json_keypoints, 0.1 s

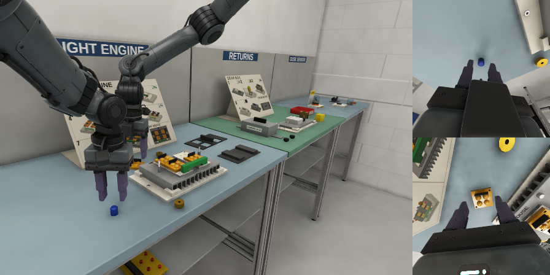R 372 68 47, 0 0 -100, -81 -59 0, 61. L 179 247 53, 0 0 -100, -71 -70 0, 36. Base. Camera -316 488 381, 62 -72 -32, -74 -67 5
{"right": {"points": [372.0, 67.4, 167.5, 404.6, 91.6, 47.5, 339.2, 43.8, 47.4]}, "left": {"points": [179.4, 246.6, 172.6, 158.9, 226.9, 52.7, 198.8, 266.6, 52.5]}, "base": [0.0, 0.0, 0.000]}

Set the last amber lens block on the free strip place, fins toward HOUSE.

{"right": {"points": [370.2, 67.3, 144.9, 402.7, 91.4, 24.9, 337.3, 43.6, 24.9]}, "left": {"points": [179.1, 246.7, 172.7, 158.6, 227.1, 52.7, 198.6, 266.8, 52.6]}}
